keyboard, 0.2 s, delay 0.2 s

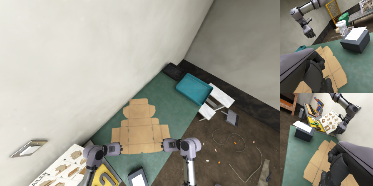R 189 800 -32, -5 100 0, -100 -5 -7, 11, tips 16 17 108, 22 42 63, 5 43 74, -11 40 66, -27 38 59. L -162 820 -56, 6 100 0, -100 6 -7, 10, tips 15 -18 108, 22 -41 63, 5 -43 74, -11 -40 66, -27 -38 59. Base. Head 8 62. Camera 952, 0 88 47, 100 0 0

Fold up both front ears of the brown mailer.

R> d1 f45 w1 L> d1 f39 w1 x1
